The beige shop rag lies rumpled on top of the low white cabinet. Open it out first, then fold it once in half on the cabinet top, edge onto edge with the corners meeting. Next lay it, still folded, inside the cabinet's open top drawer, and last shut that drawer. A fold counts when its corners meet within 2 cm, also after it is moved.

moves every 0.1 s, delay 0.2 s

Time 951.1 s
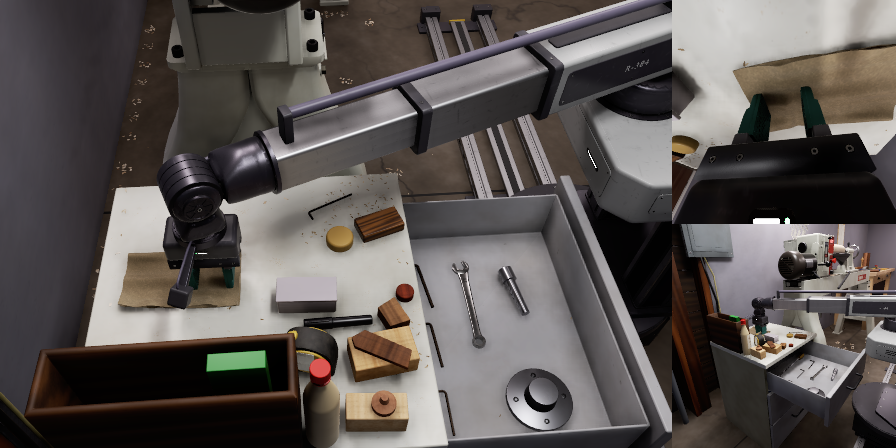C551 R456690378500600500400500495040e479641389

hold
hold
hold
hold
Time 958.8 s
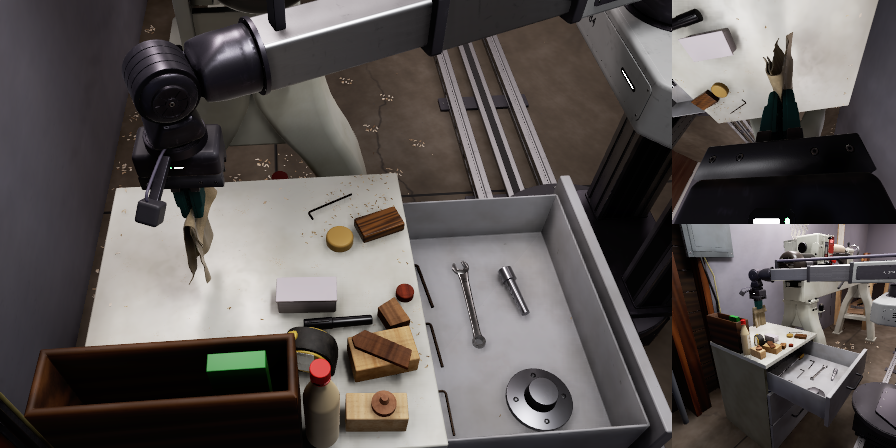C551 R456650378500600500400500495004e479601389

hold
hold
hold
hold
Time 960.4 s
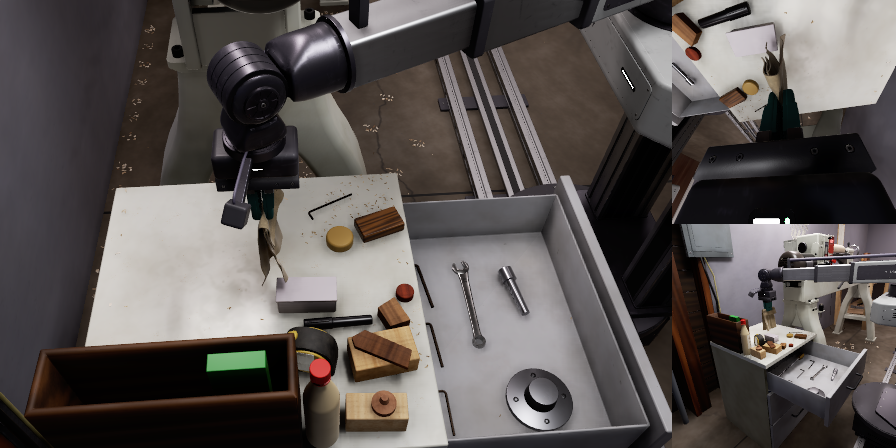C551 R481650377499600500400499494004e503601389

R557500496500499499500
R557500495
R556500495
R556500495
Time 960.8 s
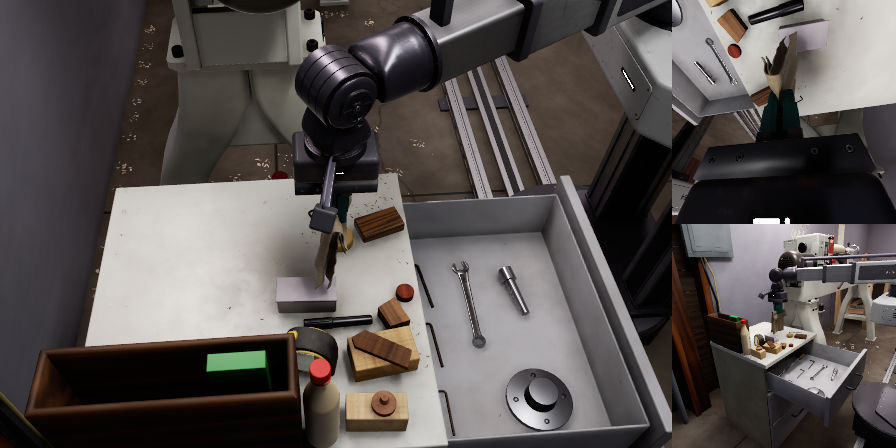C551 R503650376499600500400499494004e524601389

R556500494
R556500494
R557500493
R552500494500499500500
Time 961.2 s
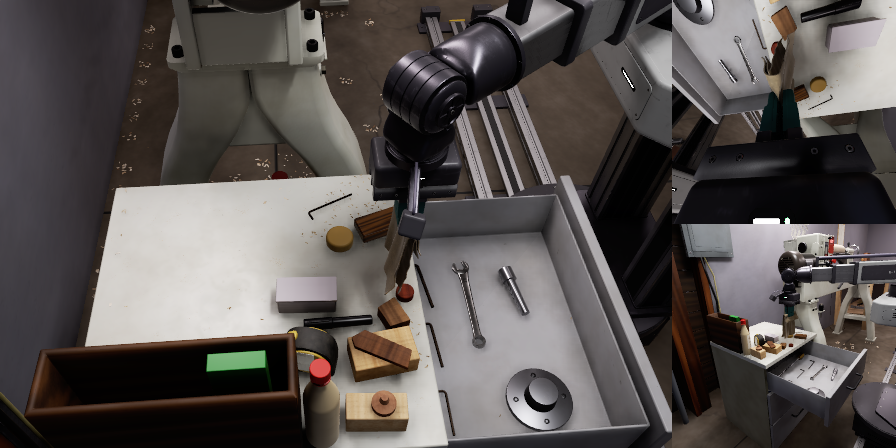C551 R525650373499600500400499493004e545601389

R534500496
R514500498
hold
hold
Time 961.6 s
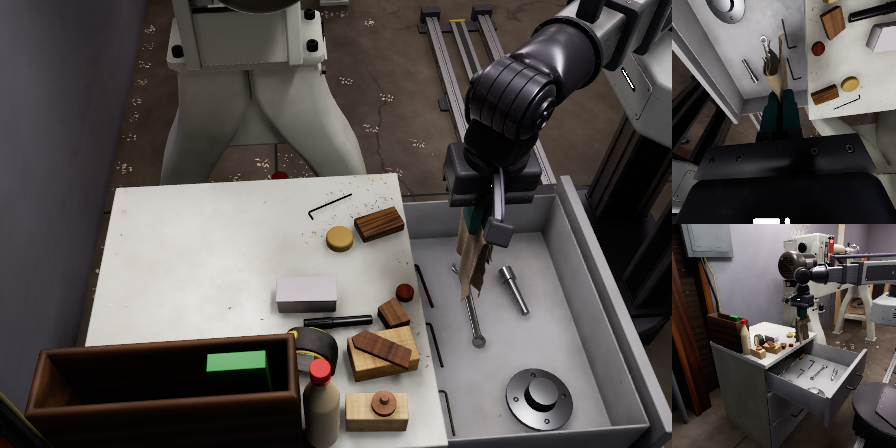C551 R545650371499600500400499492004e562601389

hold
hold
hold
hold
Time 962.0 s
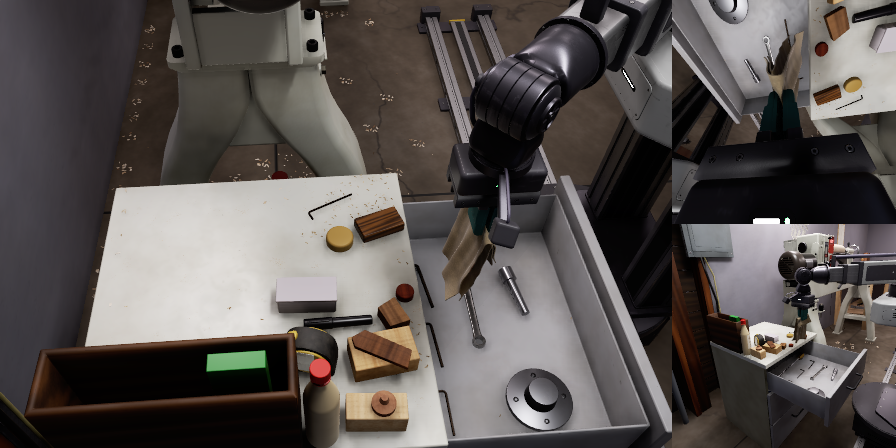C551 R545650371499600500400499492004e563601389

hold
hold
R501500498 B500498500
R501500495 B500495500
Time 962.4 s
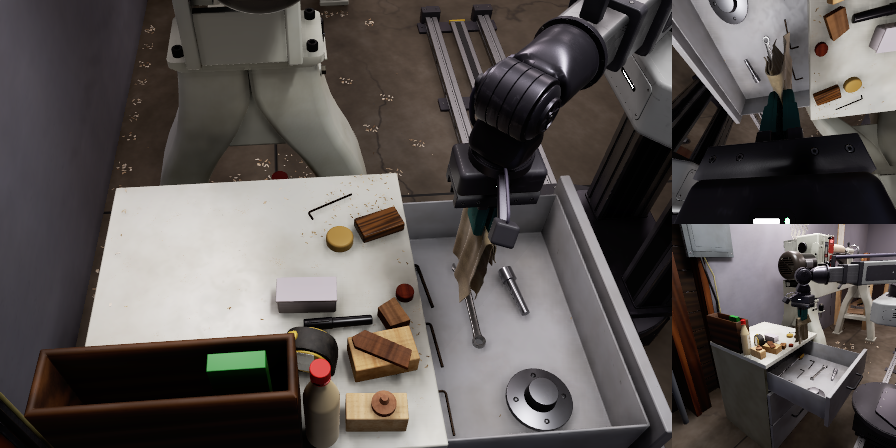C551 R545650371499600500400499492004e563601389

R501500492 B500493500
R500500490 B500490500
R500500488 B500488500
R501500487 B500486500
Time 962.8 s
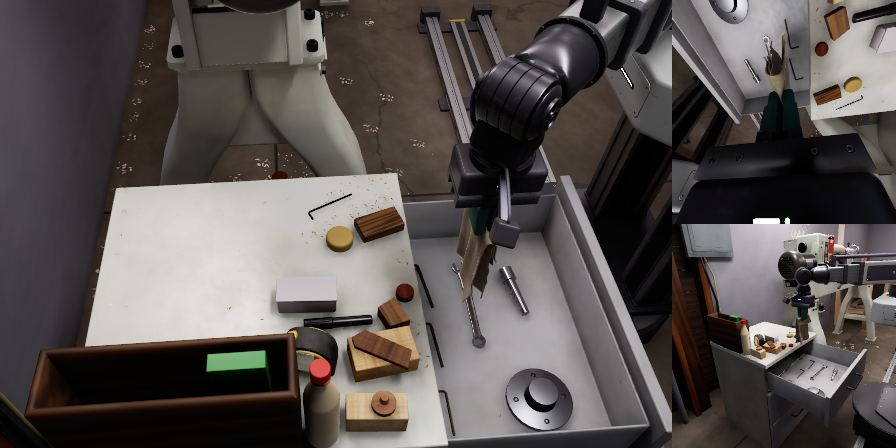C551 R545650371499600500400499493004e563601389

R502500484 B500486500
R502500483 B500485501
R501500484 B500485501
R501500484 B500485500
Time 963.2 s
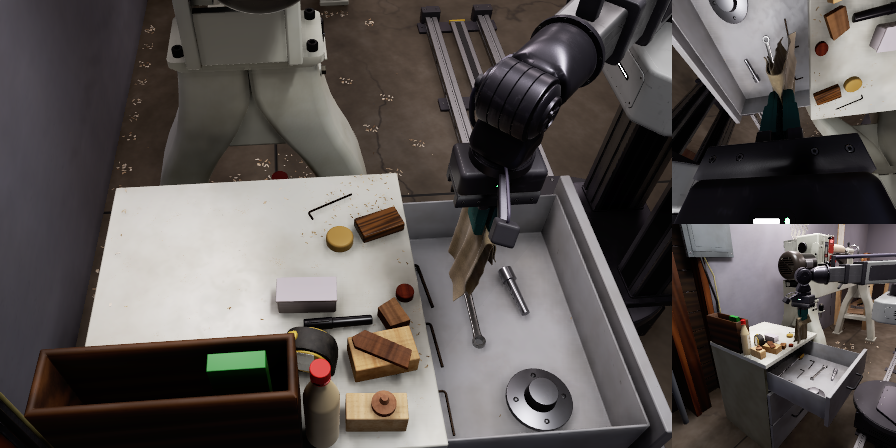C551 R545650371499600501400499493004e562601390

R501500485 B500486500
R501500486 B500487500
R501500488 B500488500
R501500490 B500490500
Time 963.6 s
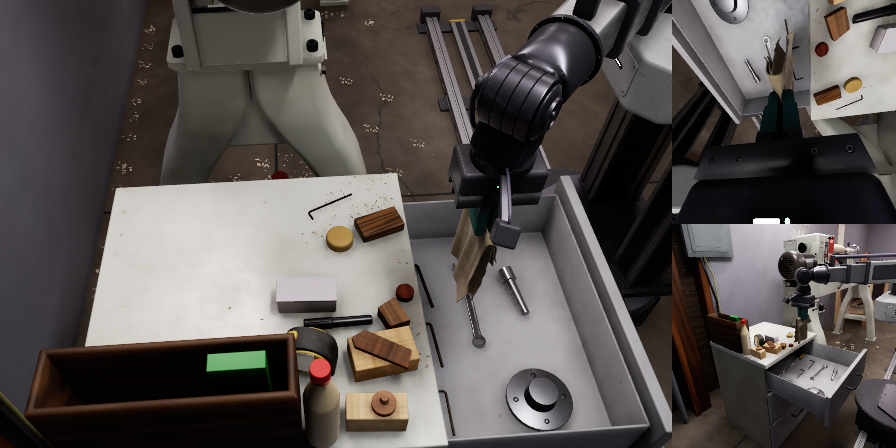C551 R546650371499600501400499492004e561601390

R500500493 B500493500
R500500495 B500496500
hold
hold
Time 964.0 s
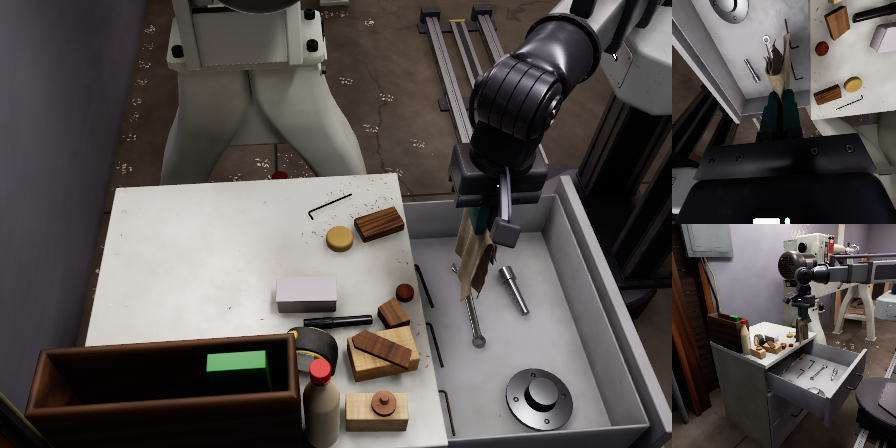C551 R545650371499600500400499492004e561601391

hold
hold
hold
hold
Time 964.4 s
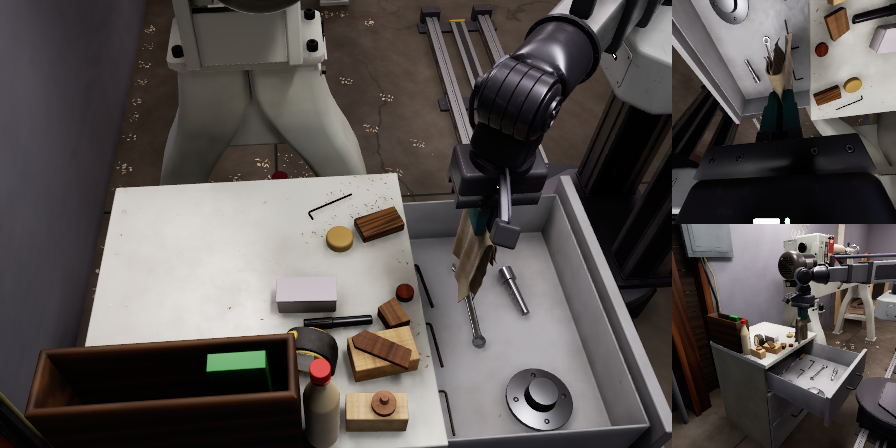C551 R545650371499600500400499492004e561601391

hold
R502500500499500507500
R504498500499500514500
R506496501499500518500
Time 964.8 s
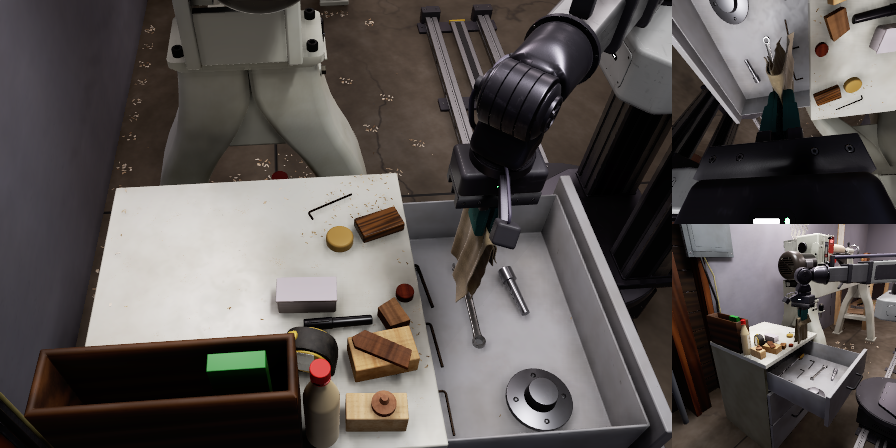C551 R545650371499600500400499492004e561601391

R506495501498500518500
R506493501498500518500
R506491501498500519500
R506489500499500519500
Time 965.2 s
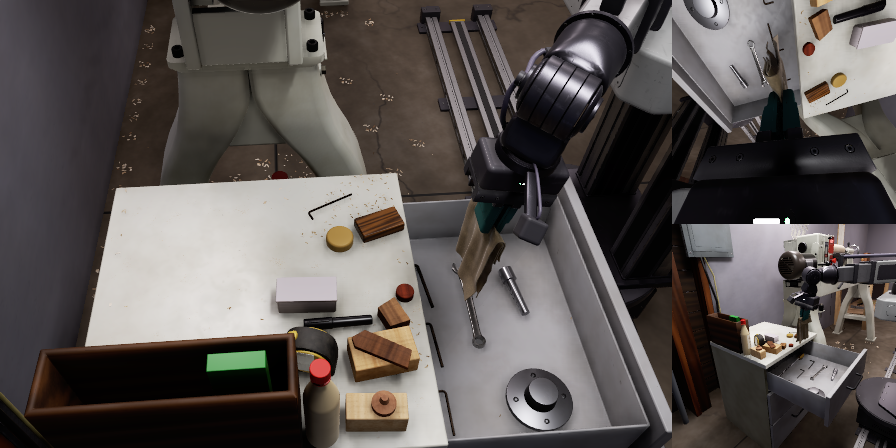C551 R547649371479598499403479493004e571601393

R506487501499500519500
R505485501498500518500
R505483501498500518500
R505482500498500518500
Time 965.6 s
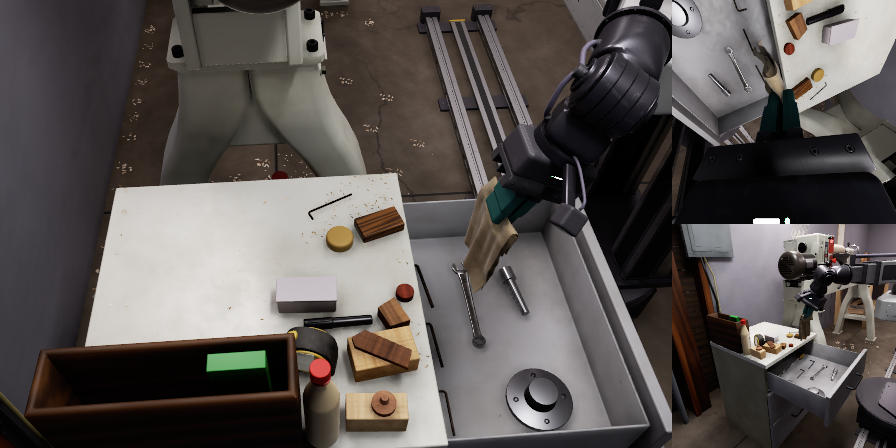C551 R550645371455589497411455493004e583601395

R505481500499500517500
R504487501499500512500
hold
hold
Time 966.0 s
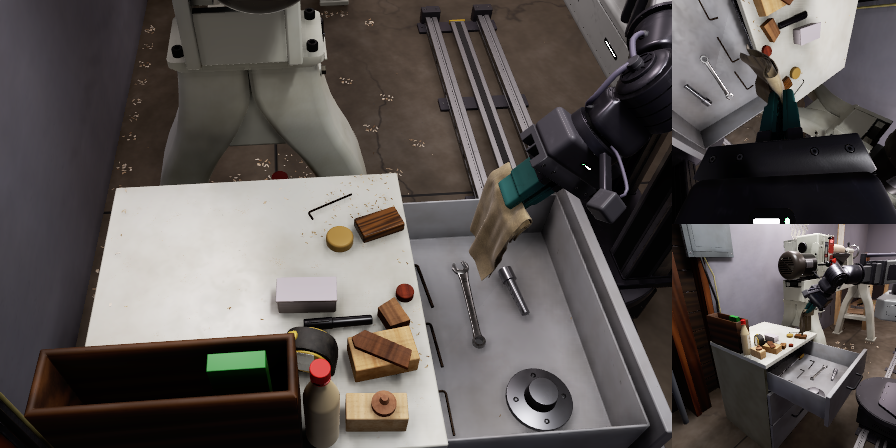C551 R552638372435576495425435495004e593601397

hold
hold
hold
hold
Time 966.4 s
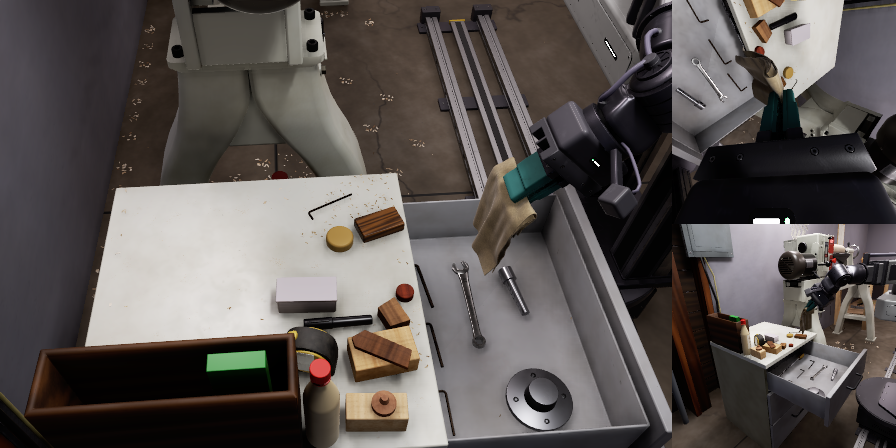C551 R552636372431573495428431495004e595601398

hold
R500503500e500503500
R500508500e500508500
R500513500e500514500
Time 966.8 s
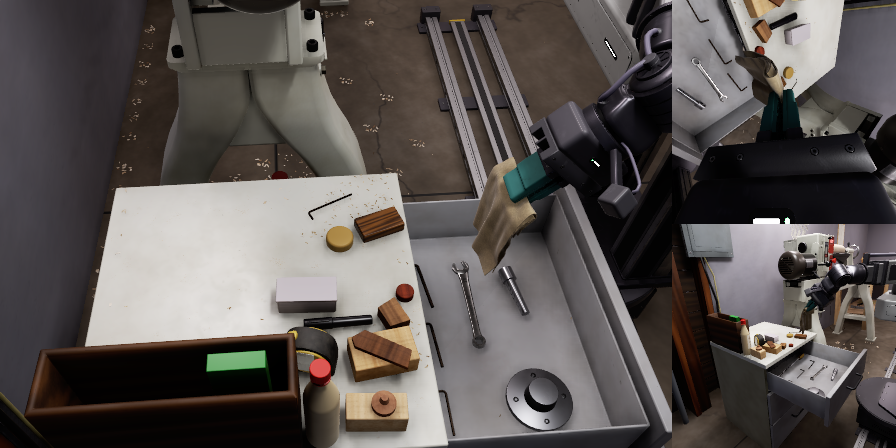C551 R552636372431573495428431495004e595601398

R500518500e500518500
R500523500e500521499
R500528500e499524499
R500532500e497525499
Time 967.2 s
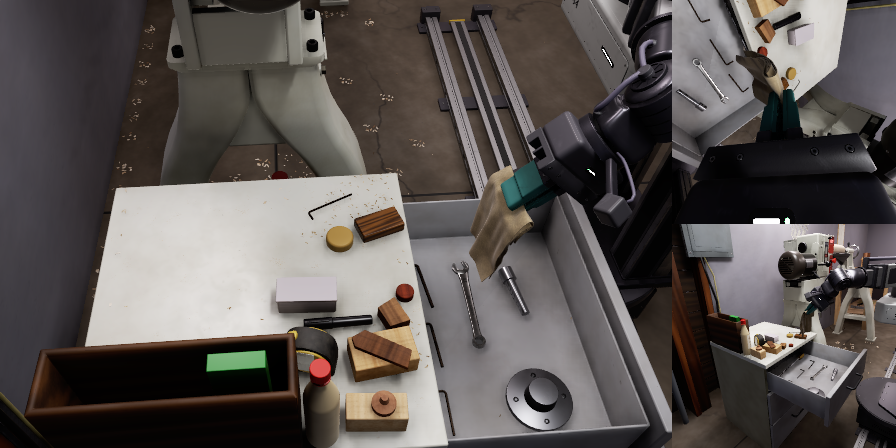C551 R552641372431573495428431495004e595606398

R500531500e498524499
R500528500e499524499
R500528500e500524499
R500528500e500524499
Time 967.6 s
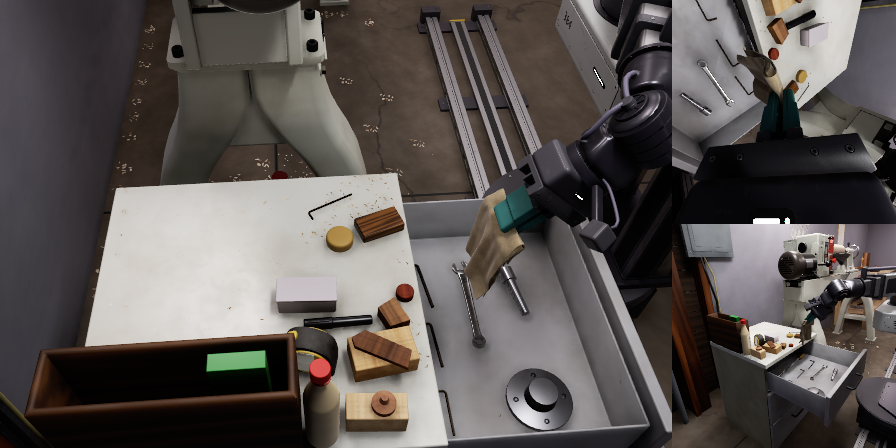C551 R552652372433574495426433495004e594616397

R500528500e500524499
R500528500e500524500
R500528500e500524499
R500529500e499524499
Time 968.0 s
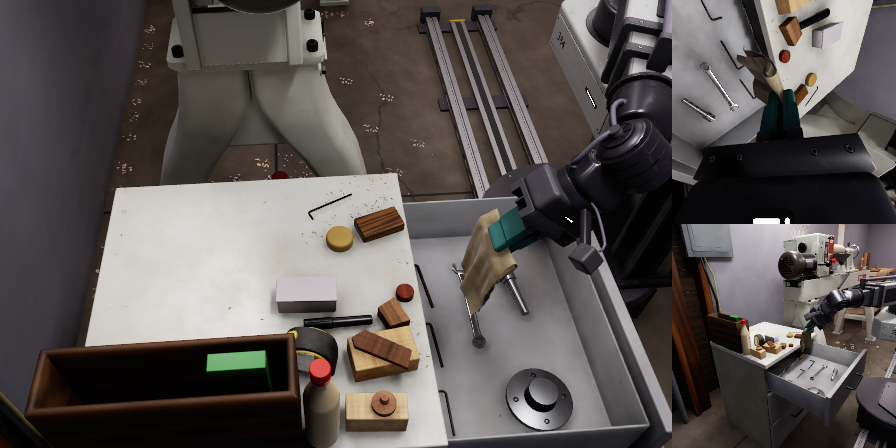C551 R552661372433574495426433495004e594625397

R500529500e499524499
R500528500e500524499
R500527500e500524499
R500528500e500524499
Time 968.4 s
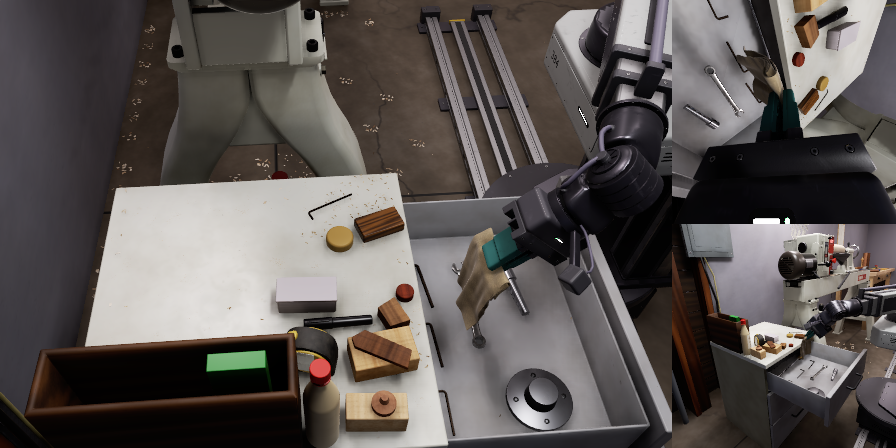C551 R552672372433574495426433495004e594636397

R500529500e499524499
R500529500e500524499
R500528500e500524499
R500527500e500524500
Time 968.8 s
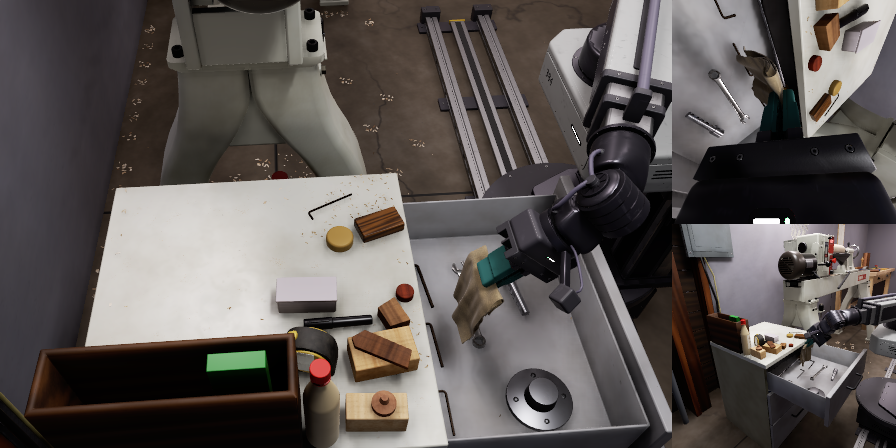C551 R552682372433574495426433495004e594646397

R500527500e500524500
R500526500e500524500
R500523500e502524500
R500517500e502519500
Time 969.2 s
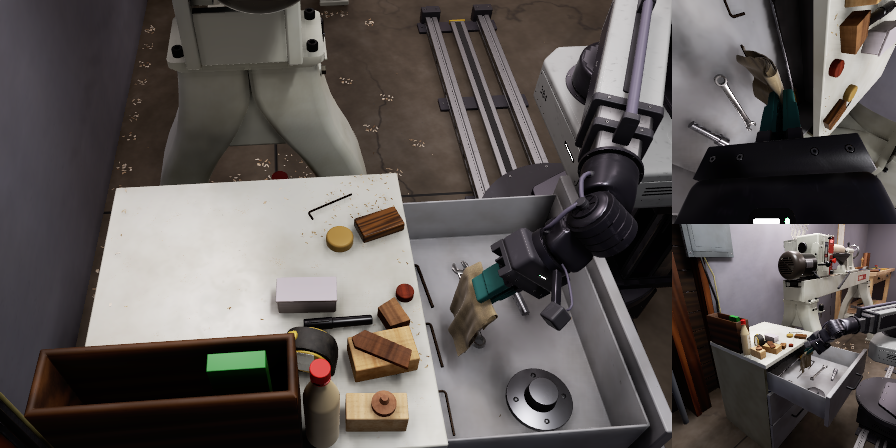C551 R552691372433574495427432495004e594655397

R500510500e501511500
Re500504500
R500501500
hold
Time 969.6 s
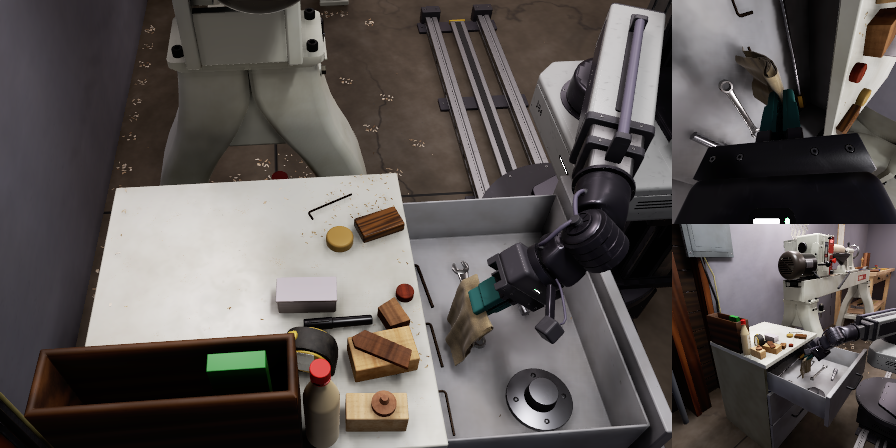C551 R552699372431573495428431495004e595663398

hold
hold
hold
hold
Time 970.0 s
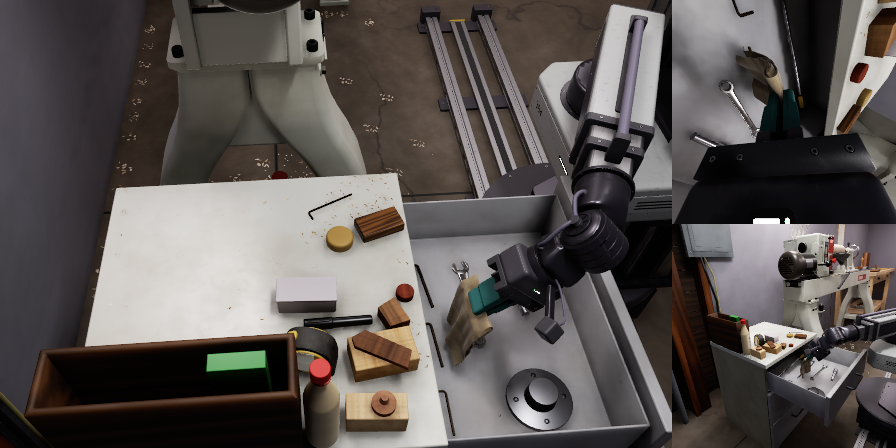C551 R552699372431573495428431495004e595663398

hold
hold
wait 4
R506507500501500494500
R513514500501500488500
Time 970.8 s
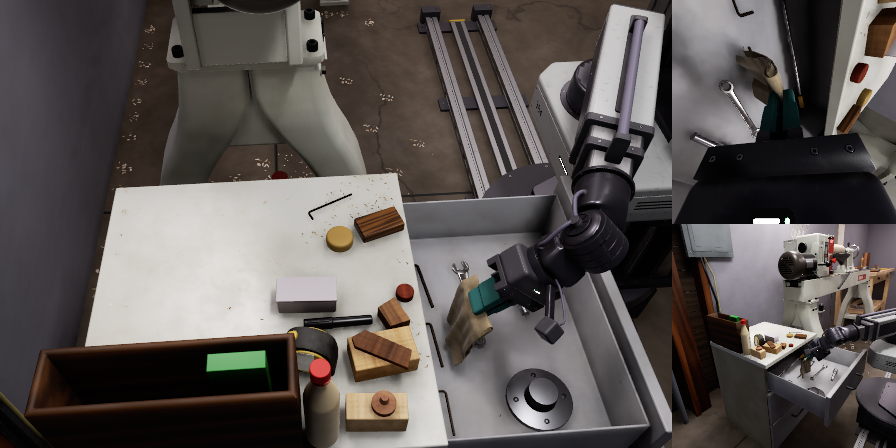C551 R552699372431573495428431495004e595663398

R519516501501500485500
R521516502501500485500
R522515502502500485500
R522514501501500484500
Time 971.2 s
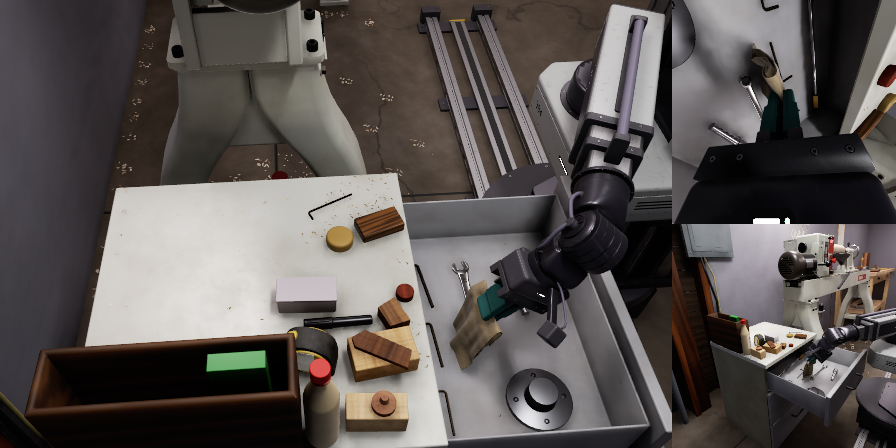C551 R557703372443582496418443494004e594663397

R521512501501500484500
R519510502501500483500
R516509501502500483500
R513508501502500483500
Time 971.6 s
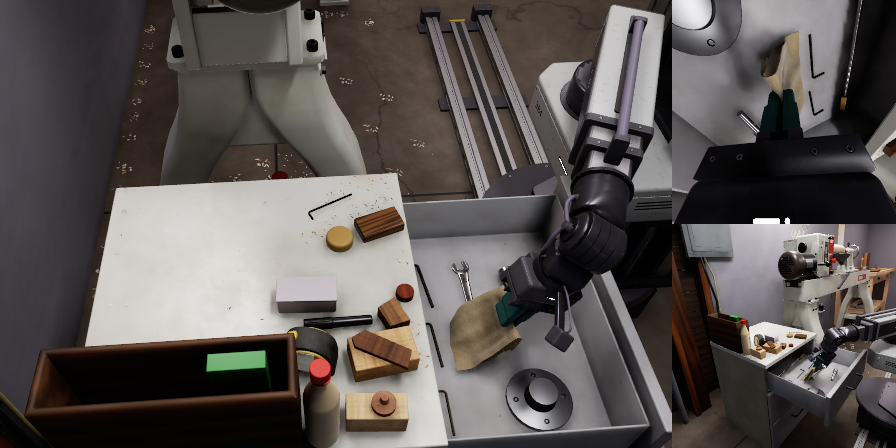C551 R566708373461592497408461493004e594664397

R510507501501500484500
R508506501501500484500
R506504500501500484500
R504503500501500485500
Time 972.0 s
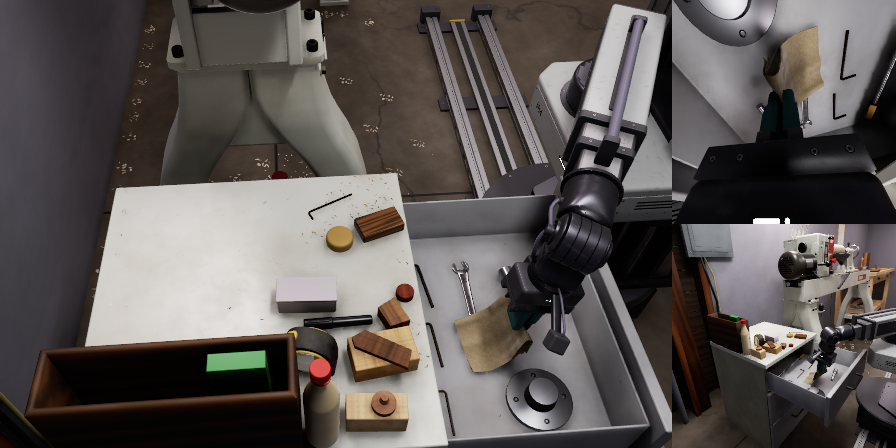C551 R571711373483598499402483493004e590663396

R503501500501500490500
R501500500
hold
hold
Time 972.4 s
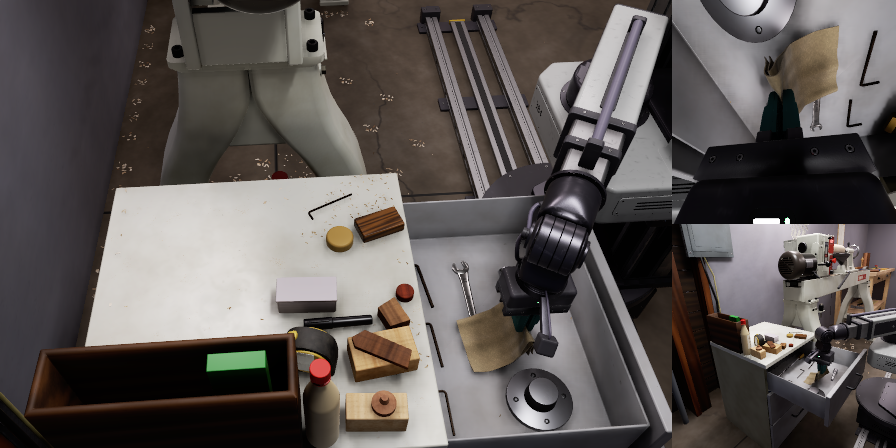C551 R573712373499600500400499493003e584664395

hold
hold
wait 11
R500504500e499504500
R500511500e499511500
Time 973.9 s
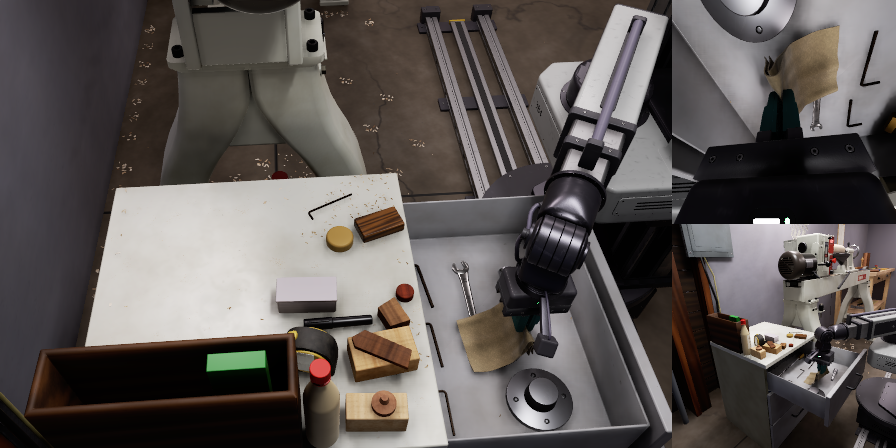C551 R572712373499600500400499493003e584664395

R500519500e499519500
R500521500e500521500
R500516500e500516500
R500508500
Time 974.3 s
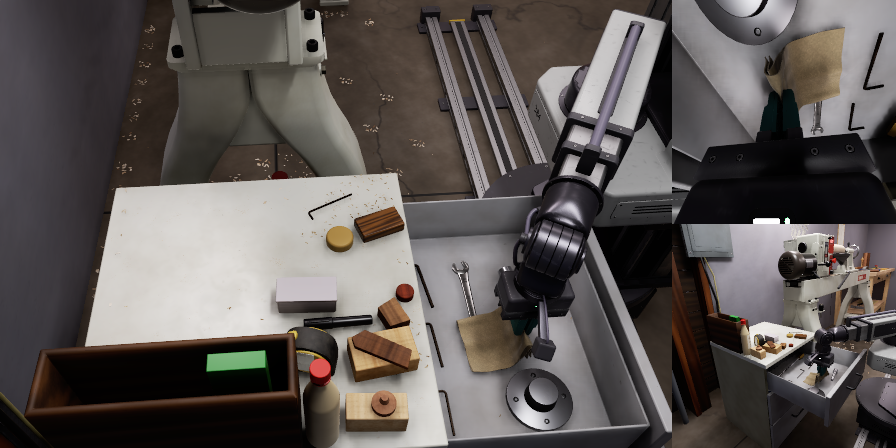C551 R572716373499600500400499493003e584667395

hold
hold
hold
hold
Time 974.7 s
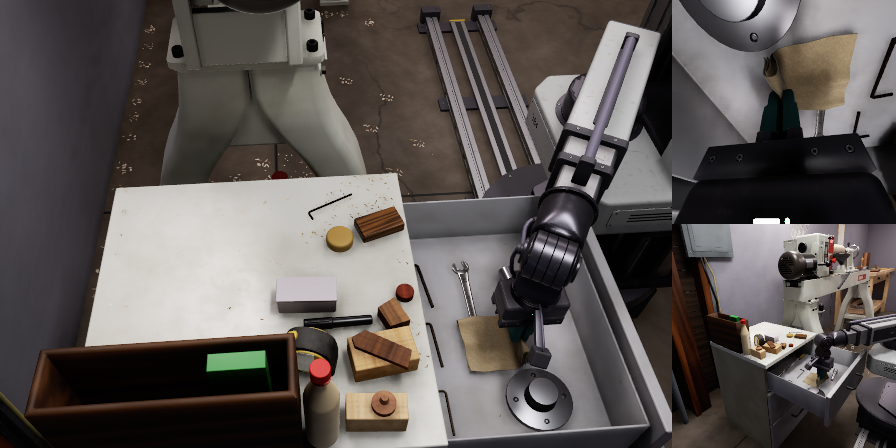C551 R572720373499600500400499493004e584672395

hold
R501500500
R505500500
R510500500500501499500
R512500501
R512500501
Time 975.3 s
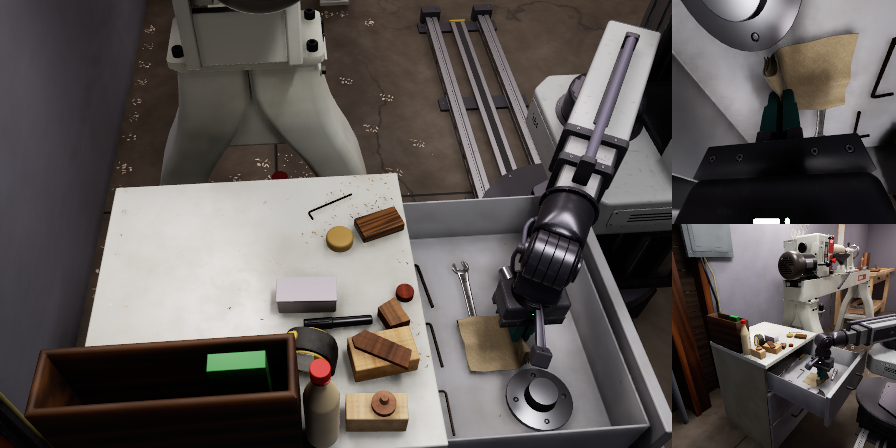C551 R573720373499600500400499493004e585671395

R508500500
hold
hold
hold
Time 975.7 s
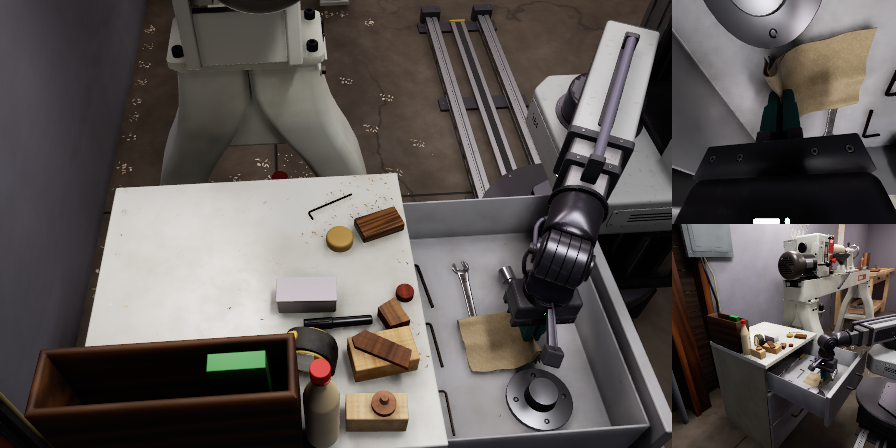C551 R577720373500600500400500493003e588671396

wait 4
R500502500
R500507500e500507501
R500511500e500511501
R500511500e500511501
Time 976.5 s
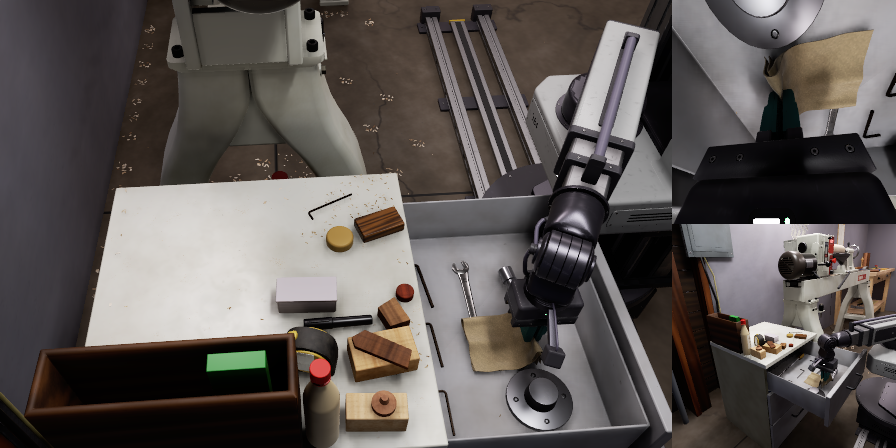C551 R578720373500600500400500493003e588672396

hold
hold
hold
hold
